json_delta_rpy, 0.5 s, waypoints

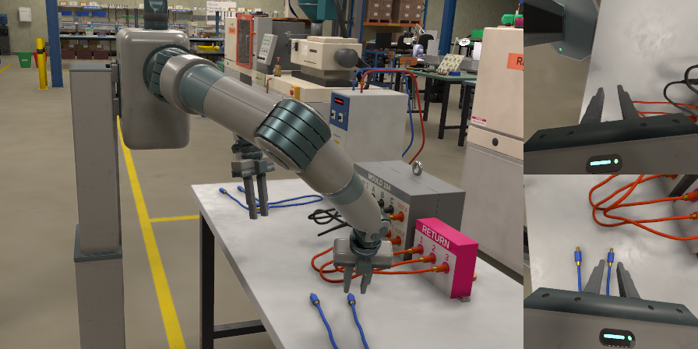R 482 -403 916, 18 47 -87, 94 -34 0, 29. L 337 -52 990, 9 -20 -97, 90 43 0, 32. Base. Camera -98 -1466 1544, 29 92 -28, 96 -29 3

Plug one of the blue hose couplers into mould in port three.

{"right": {"position": {"x": 9.1, "y": 27.9, "z": -39.1}, "rotation": {"roll": 0.1, "pitch": 0.6, "yaw": 0.7}}, "left": {"position": {"x": 0.3, "y": 0.2, "z": -0.1}}}
